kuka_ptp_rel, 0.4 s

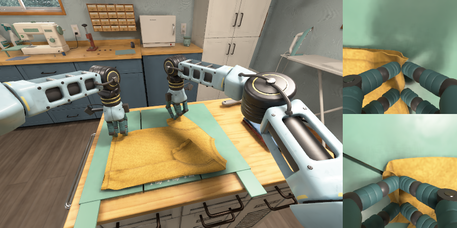R joints 107 21 -112 52 -68 92 5, 599 -199 878, -5 -3 -100, -92 -39 6, 0, tips 19 -6 129, 19 5 128, -19 7 129, -19 -7 130. L joints 113 4 -121 55 -52 84 35, 560 47 875, -6 0 -100, 99 -11 -6, 0, tips 18 9 130, 19 -7 129, -19 -7 130, -19 8 130. Torso joints 539. Base. Camera 138 -27 1253, 76 -24 -60, -30 -95 0

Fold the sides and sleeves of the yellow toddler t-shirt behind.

R: PTP_REL {A1 0.04, A2 -0.07, A3 0.04, A4 -0.25, A5 0.01, A6 0.15, A7 -0.15}
L: PTP_REL {A1 0.07, A2 -0.02, A3 0.05, A4 -0.07, A5 0.02, A6 0.12, A7 -0.01}
